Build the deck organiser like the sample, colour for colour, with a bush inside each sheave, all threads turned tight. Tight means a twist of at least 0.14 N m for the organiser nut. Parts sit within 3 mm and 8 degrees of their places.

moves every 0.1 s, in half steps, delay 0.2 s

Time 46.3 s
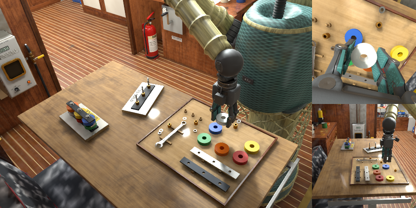C540 R546674435501600499578499437048e496575540

R390502562502494502500e451530592
R390502562502492502500e455532592
R389502564502492500500e459534592
R387502563502492500500e463536591
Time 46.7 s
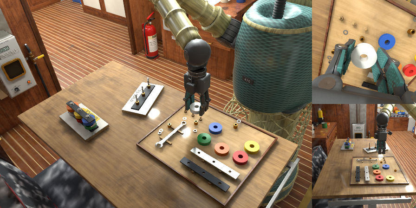C540 R523673449500600500581499442048e485581560

R388502561500492502500e467538587
R388502561500492502500e472538584
R390502562502494500500e476538580
R392502562502494500500e481540574
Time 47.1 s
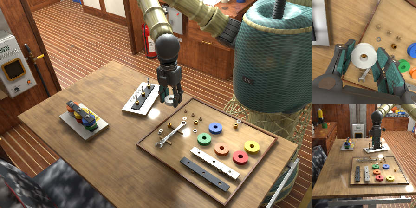C540 R498673462501600499585499447048e477590580

R394502558502492502500e485538569
R407504551502492502500e489534555
R426506541e492526541
R451512525500498502500e494518525
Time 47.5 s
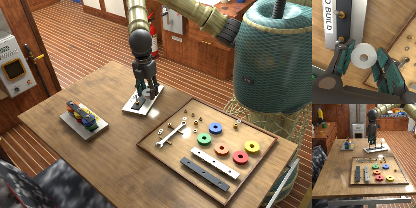C540 R475673475501600500588499452048e474598596

R475518514500498502500e495514512
R492514503
hold
hold
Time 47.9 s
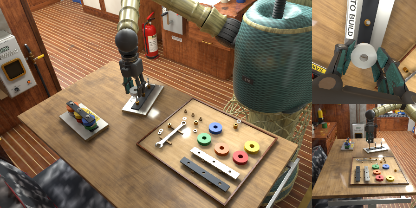C540 R466676481501600500588499453048e472602599

hold
R500500500
hold
R502506500
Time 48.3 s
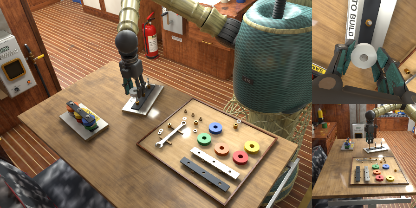C540 R466676480500600500588500453048e472602599

R502516500
R500528500
R500538500
R502540500
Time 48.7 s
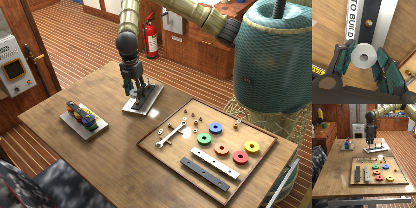C540 R466680481500600500588500453048e472602599

R502532498e490514495
R502520498e492512497
hold
hold
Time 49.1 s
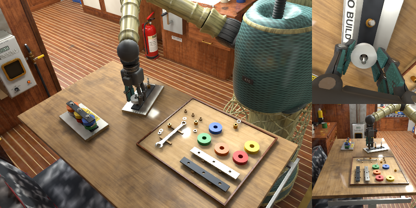C540 R466687480500600500588500453048e470605598

R500498500
hold
R500500500
R500502500
R500504498
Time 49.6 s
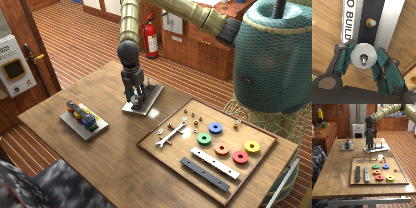C540 R466687480500600500588500453048e470605598

R500508498
R500510500
R502510500
R502510500
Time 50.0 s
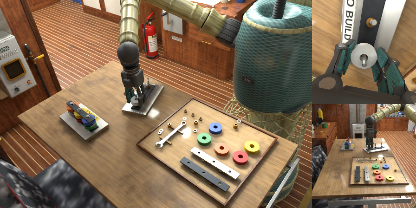C540 R466689480500600500588500453048e470605598

R500510498
R500510498
R500510500
R502508500
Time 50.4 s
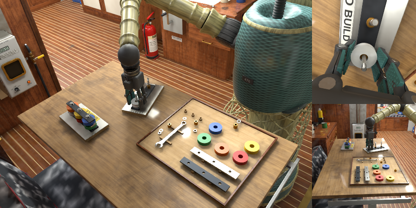C540 R466691480500600500588500453048e470606597

R502504500
hold
hold
R500500500500500500500
hold
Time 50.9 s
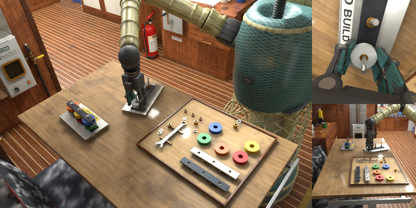C540 R466692480500600500589500453048e469606597

hold
hold
R500500500500500500516
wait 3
R502494498
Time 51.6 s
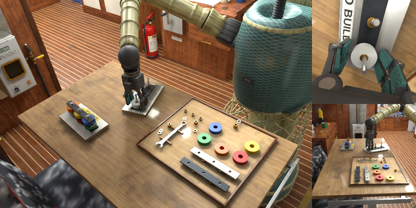C540 R466692480500600500589500453064e469606597

R502482498
R502462500
R502434500e513480507
R502418498e515476508
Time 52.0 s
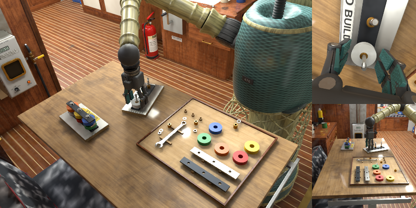C540 R466688480500600500588500453064e471604598

R504430496e512478501
R513456489502502500500e509480491
R531480475502506500500e506480475
R550494459500508500500
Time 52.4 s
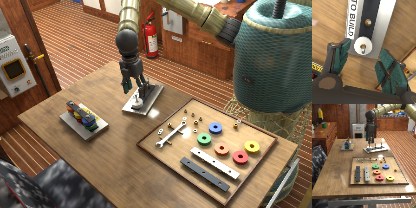C540 R467674479500600500588500453064e473600598

R572500443500512500500
R587500432500516500500e513462423
R596500425500516500500e516464415
R598500423500516500500e521464410
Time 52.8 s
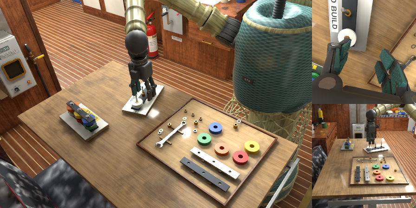C540 R481673468500600500584501445064e476592586

R598500423498516500500e527464408
R598500421498516498500e531464407
R598500423498516498500e535466405
R596504423498518500500e539472403
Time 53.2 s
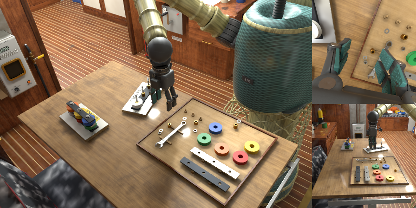C540 R502673451500600501576500435064e481584565

R596518423498518500500e540480399
R594536425498516500500e540488397
R583556434498514500500e536498401
R567564448498510498500e528508414
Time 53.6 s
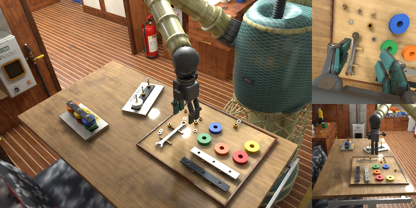C540 R523677435499600500567501426064e490579543

R544550464498508498500e518510439
R524530478e509508465
R511512491
hold
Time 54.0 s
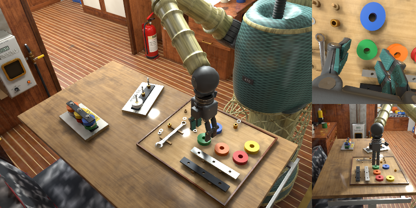C540 R534688426500600501563500422064e495580529

hold
R500506500500500500500
R500516500
R500528498
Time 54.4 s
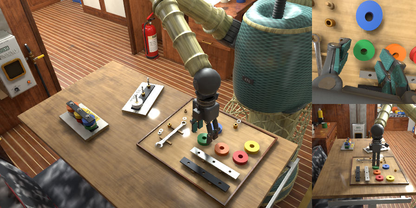C540 R534689426500600500563500422064e495581528

R500532500
R500528500e493512489
R500518500e493510493
R500510500
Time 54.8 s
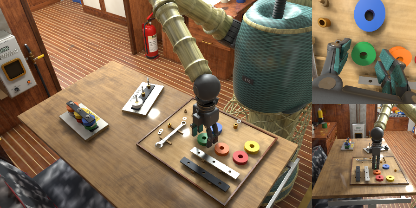C540 R534695426500600500563500422064e495583525

hold
hold
hold
R500500500500500500479
hold
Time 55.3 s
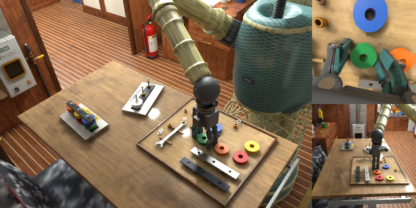C540 R534696426500600500563500422064e494583525

hold
hold
R500492500
R500476500500500500492
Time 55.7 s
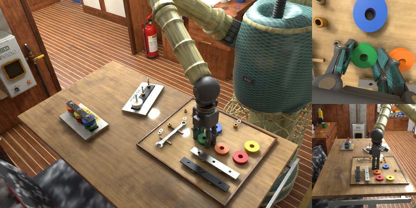C540 R534696426500600500563500422049e494583525

R497448506e503484526
R490420515500498500500e502476544
R479410530500496500500e496474564
R467418551500494500500e484480581
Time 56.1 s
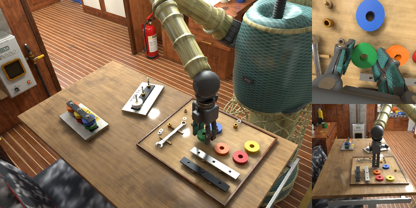C540 R533686427500600500563500422049e495580531

R453444572500490500500e473492594
R439472589502486500500e464504605
R432492600502486500500e459516611
R432500602502486500500e461522615
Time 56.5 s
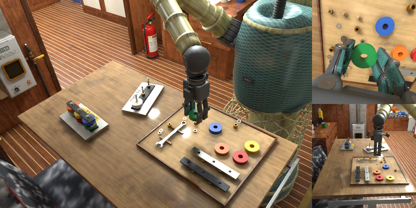C540 R523673442500600499569499427049e489577551

R432500604502486500500e465528617
R432500604502486500500e470534620
R432502602502486500500e475538618
R432502602502486500500e480542619
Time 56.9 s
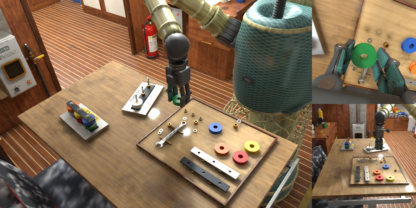C540 R508673464500600499576499435049e482584578

R432500604502486500500e486546619
R432500604502486500500e491554618
R432500602502486500500e495558614
R432502600502486502500e499562610
